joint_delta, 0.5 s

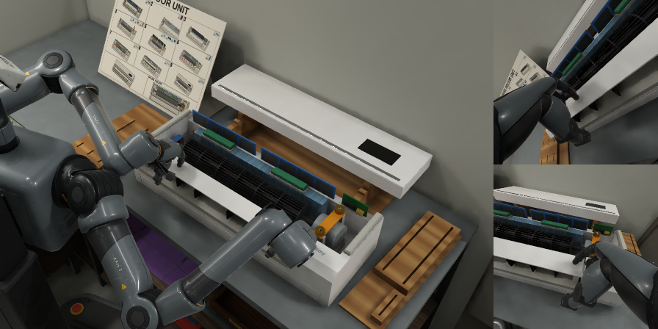R joints -37 42 77 109 94 -99 4, 201 -623 146, 11 46 -88, 92 -38 -8, 45, tips 17 4 124, 27 88 125, 6 44 75, -13 40 67. L joints 110 -4 -78 102 70 -107 112, 314 -246 146, 8 24 -97, -99 15 -5, 45, tips 17 -4 124, 27 -88 125, 6 -44 75, -13 -40 67. Torso joints 554. Base. Camera -554 -849 1165, 66 28 -69, 39 -92 0

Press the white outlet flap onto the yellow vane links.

R506489476489485516481499t500500500i500501500m500500500r500500500 L480484478486477509502499t500500500i500501500m500500500r500500500 T498 B500500500
